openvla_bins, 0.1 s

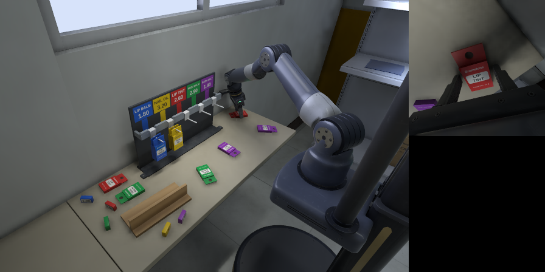R 195 -130 1396, 23 75 62, -22 -58 78, 64. Base. Camera 737, 2 -80 -59

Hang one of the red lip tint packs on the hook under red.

128 128 128 128 127 127 108 128 128 128
